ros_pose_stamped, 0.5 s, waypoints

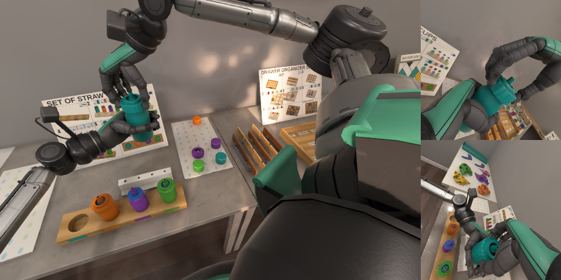R 455 -174 397, -2 1 -100, 82 57 -1, 51, tips 14 10 125, 21 74 125, 4 77 125, -13 71 122, -27 71 109. L 435 -214 336, -57 -82 -5, -82 57 0, 10, tips 16 -26 122, 20 -57 123, 4 -46 121, -12 -51 120, -28 -65 109. Base. Head -44 42. Camera 67 -59 613, 52 -51 -68, -70 -72 1
right_pose: {position: {x: 0.4551, y: -0.1740, z: 0.3972}, orientation: {x: -0.463, y: -0.886, z: -0.001, w: 0.010}}
right_gripper: {position: 0.0505}
right_thumb: {thumb_x: 0.0137, thumb_y: 0.0102, thumb_z: 0.1245}
right_index: {index_x: 0.0212, index_y: 0.0744, index_z: 0.1253}
right_middle: {middle_x: 0.0040, middle_y: 0.0771, middle_z: 0.1255}
right_ring: {ring_x: -0.0128, ring_y: 0.0713, ring_z: 0.1216}
right_little: {little_x: -0.0274, little_y: 0.0710, little_z: 0.1092}
left_pose: {position: {x: 0.4347, y: -0.2145, z: 0.3357}, orientation: {x: 0.335, y: -0.643, z: 0.318, w: 0.610}}
left_gripper: {position: 0.0099}
left_thumb: {thumb_x: 0.0160, thumb_y: -0.0265, thumb_z: 0.1224}
left_index: {index_x: 0.0200, index_y: -0.0569, index_z: 0.1228}
left_middle: {middle_x: 0.0044, middle_y: -0.0459, middle_z: 0.1206}
left_ring: {ring_x: -0.0120, ring_y: -0.0507, ring_z: 0.1197}
left_little: {little_x: -0.0283, little_y: -0.0653, little_z: 0.1091}
base: {forward: 0.0000, left: 0.0000, turn_left: 0.000}
head: {pan: -0.773, tilt: 0.741}

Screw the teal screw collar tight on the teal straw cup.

right_pose: {position: {x: 0.4620, y: -0.1746, z: 0.3968}, orientation: {x: -0.848, y: -0.530, z: 0.000, w: 0.008}}
right_gripper: {position: 0.0354}
right_thumb: {thumb_x: 0.0172, thumb_y: 0.0235, thumb_z: 0.1234}
right_index: {index_x: 0.0205, index_y: 0.0679, index_z: 0.1243}
right_middle: {middle_x: 0.0045, middle_y: 0.0714, middle_z: 0.1244}
right_ring: {ring_x: -0.0126, ring_y: 0.0695, ring_z: 0.1212}
right_little: {little_x: -0.0273, little_y: 0.0709, little_z: 0.1092}
left_pose: {position: {x: 0.4391, y: -0.2165, z: 0.3362}, orientation: {x: 0.373, y: -0.623, z: 0.353, w: 0.590}}
left_gripper: {position: 0.0000}
left_thumb: {thumb_x: 0.0179, thumb_y: -0.0531, thumb_z: 0.1144}
left_index: {index_x: 0.0199, index_y: -0.0467, index_z: 0.1197}
left_middle: {middle_x: 0.0044, middle_y: -0.0459, middle_z: 0.1204}
left_ring: {ring_x: -0.0114, ring_y: -0.0493, ring_z: 0.1194}
left_little: {little_x: -0.0268, little_y: -0.0609, little_z: 0.1085}
base: {forward: 0.0001, left: 0.0000, turn_left: 0.000}
head: {pan: -0.771, tilt: 0.741}
